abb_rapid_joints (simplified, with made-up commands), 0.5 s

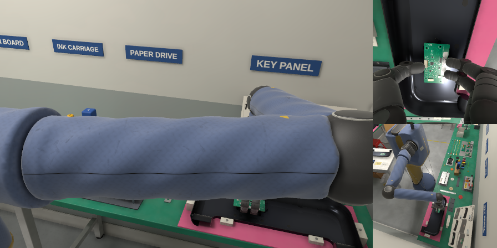R joints 114 78 -126 104 -77 1 -71, 609 -651 29, -1 -1 -100, -100 -9 1, 42, tips 0 -33 159, 15 32 160, -15 32 160. Torso joints 642. Base. Camera -143 -681 680, 84 29 -45, 33 -94 2
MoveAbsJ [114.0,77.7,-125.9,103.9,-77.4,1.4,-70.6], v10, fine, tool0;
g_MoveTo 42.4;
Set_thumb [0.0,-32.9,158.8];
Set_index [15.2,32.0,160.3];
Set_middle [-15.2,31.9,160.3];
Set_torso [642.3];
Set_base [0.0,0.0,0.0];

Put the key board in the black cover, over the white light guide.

MoveAbsJ [113.2,77.7,-126.0,102.9,-76.5,1.2,-71.5], v30, fine, tool0;
g_MoveTo 27.6;
Set_thumb [0.0,-28.1,156.9];
Set_index [15.2,28.1,159.2];
Set_middle [-15.2,27.9,159.2];
